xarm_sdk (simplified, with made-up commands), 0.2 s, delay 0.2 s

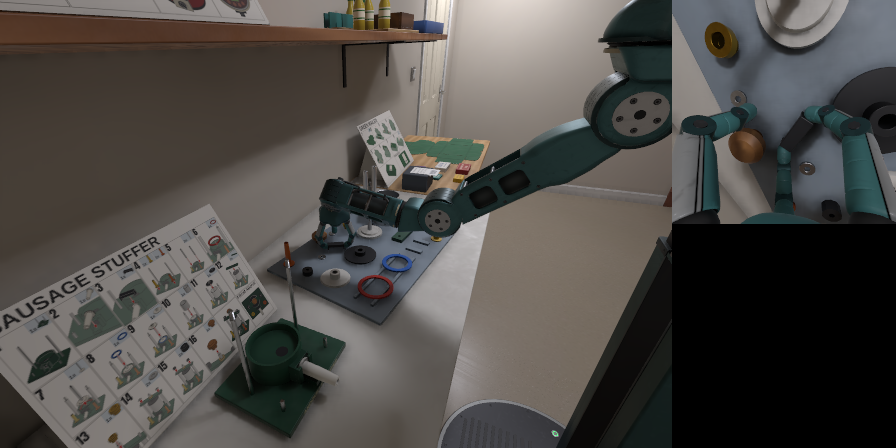R 666 -100 883, 12 -21 -97, -49 84 -24, 62, tips 0 -45 153, 32 18 154, -32 18 154. Base. Camera 238 673 1414, 42 -77 -47, -89 -46 -5
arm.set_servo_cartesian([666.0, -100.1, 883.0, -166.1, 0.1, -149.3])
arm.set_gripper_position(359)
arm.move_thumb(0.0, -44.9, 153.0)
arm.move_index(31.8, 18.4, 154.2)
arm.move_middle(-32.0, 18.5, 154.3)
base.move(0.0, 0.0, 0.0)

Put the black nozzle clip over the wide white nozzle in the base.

arm.set_servo_cartesian([658.9, -96.7, 913.3, -166.2, 0.0, -148.1])
arm.set_gripper_position(275)
arm.move_thumb(0.0, -45.1, 153.0)
arm.move_index(22.7, 12.9, 152.2)
arm.move_middle(-22.6, 12.8, 152.3)
